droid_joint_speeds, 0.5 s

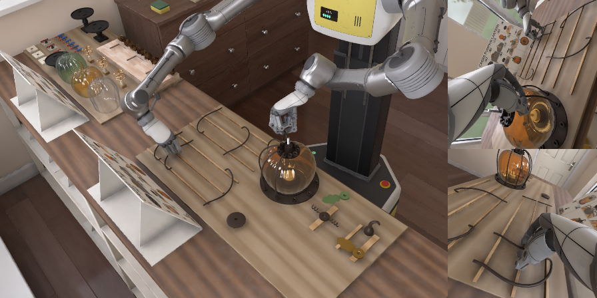R joints 54 41 -51 40 110 -79 -77, 665 -353 803, -24 5 -97, 21 98 0, 8, tips 17 34 122, 18 68 124, 7 47 80, -11 44 71. L joints 83 39 -115 132 12 -75 90, 503 21 939, 26 21 -94, -75 66 -6, 0, tips 19 -43 122, 20 -59 124, 7 -47 70, -11 -40 65. Torso joints 788. Base. Camera 1386 620 1903, -51 -51 -69, -63 77 -10

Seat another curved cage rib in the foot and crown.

[0.00, 0.00, 0.00, 0.00, 0.00, 0.00, 0.00, 0.93, 0.000, 0.000, 0.000, 0.000, 0.000, 0.000, 0.000, 0.000, 0.000, 0.000, 0.000, 0.000, -0.01, 0.01, 0.00, -0.01, -0.02, 0.01, -0.01, 1.00, 0.000, 0.000, 0.000, 0.000, 0.000, 0.000, 0.000, 0.000, 0.000, 0.000, 0.000, 0.000, 0.000, 0.000, 0.000, 0.000]
